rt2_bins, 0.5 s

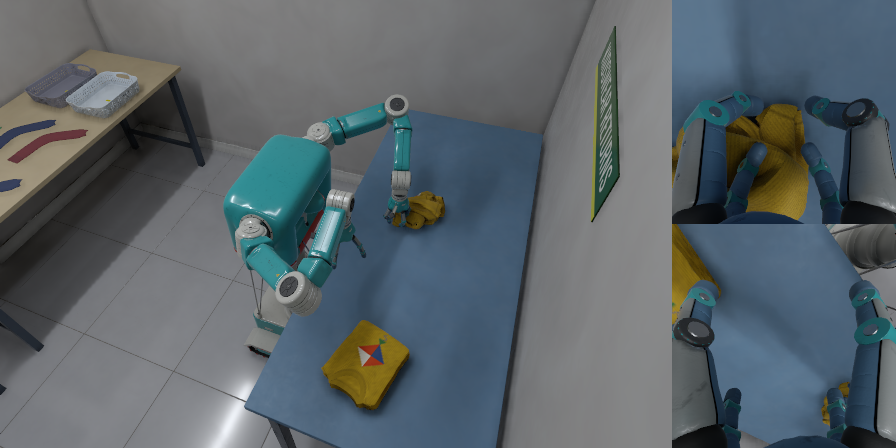R 310 -163 270, 0 0 -100, 0 100 0, 126, tips 0 -73 123, 72 0 123, 0 72 123, -72 0 123. L 392 221 45, 0 0 -100, -71 -70 0, 51, tips 0 32 123, 32 0 123, 0 -32 123, -32 0 123. Base. Camera 658 -967 1383, -27 60 -75, 93 37 -4

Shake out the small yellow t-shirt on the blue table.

0 128 128 128 128 128 128 0 128 128 128 128 128 128 128 128 128 128 128 128 128 127 118 128 128 128 152 128 128 128 128 128 128 128 128 128 128 128 128 128 128 128
